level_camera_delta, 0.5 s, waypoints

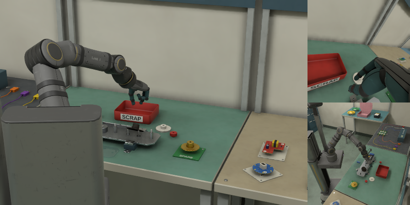R -57 698 1722, -12 94 31, 95 2 30, 8, tips 13 24 105, 13 52 107, 5 37 62. Base. Camera 1664, 0 38 93, 100 0 0

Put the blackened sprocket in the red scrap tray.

R500503439466544505523t500486500i499518499m500500500 B500500500
